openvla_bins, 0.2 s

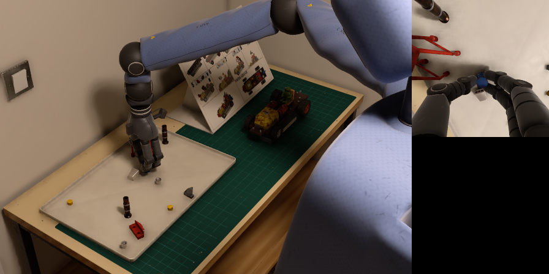R -182 73 1777, 1 80 60, 59 48 -65, 12, tips 0 -17 176, 15 17 178, -15 17 178. Base. Camera 1151, -1 -80 -59

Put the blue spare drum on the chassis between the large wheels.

131 119 124 129 129 129 0 128 128 128 128 128 128 128 128 128 128 128 128
